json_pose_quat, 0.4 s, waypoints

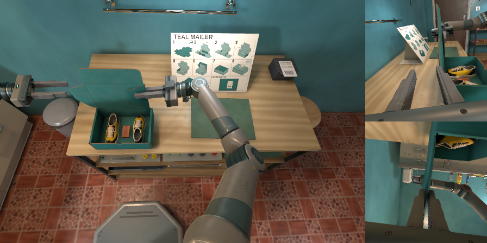R 644 -78 197, -1 99 -14, -100 0 5, 8. L 677 234 190, 17 -97 -15, -98 -18 5, 44. Base. Camera 190 -222 830, 45 -5 -89, -3 -100 4
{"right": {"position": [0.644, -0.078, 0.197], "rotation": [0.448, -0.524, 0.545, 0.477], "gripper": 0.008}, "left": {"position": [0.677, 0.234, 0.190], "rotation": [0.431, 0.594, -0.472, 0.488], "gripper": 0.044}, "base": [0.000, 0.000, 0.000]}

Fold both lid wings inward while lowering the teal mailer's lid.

{"right": {"position": [0.645, -0.078, 0.197], "rotation": [0.449, -0.522, 0.544, 0.479], "gripper": 0.000}, "left": {"position": [0.661, 0.177, 0.192], "rotation": [0.452, 0.573, -0.496, 0.471], "gripper": 0.073}}
